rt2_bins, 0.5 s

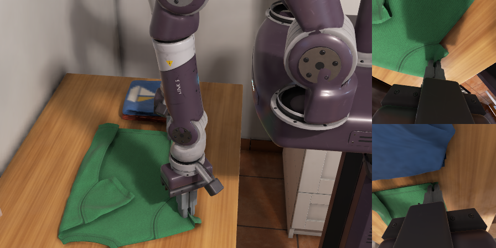R 333 -97 804, 4 -1 -100, -100 2 -4, 4. L 271 161 805, 1 -1 -100, -85 -52 0, 6. Base. Camera 196 883 1555, 9 -80 -59, -99 -11 0

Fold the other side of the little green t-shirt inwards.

0 129 127 130 127 130 128 253 130 128 133 130 128 124 236 128 128 128
